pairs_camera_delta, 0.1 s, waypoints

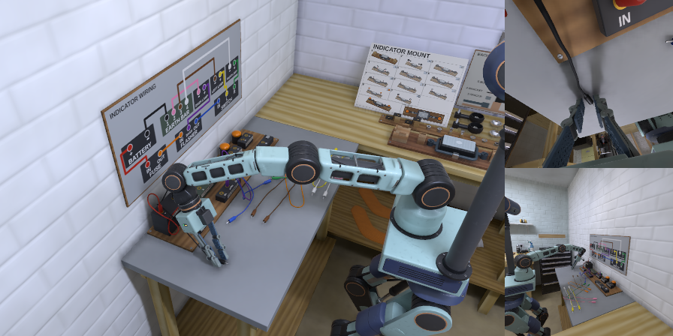R -101 268 1227, 40 86 32, 58 -50 64, 23. Base. Camera 1009, 0 -77 -63

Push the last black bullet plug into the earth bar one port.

position x=-4 y=+0 z=+1 rotation rx=+2.1 ry=-8.5 rz=-3.7 | base forward=+0 left=-1 turn_left=+0.0
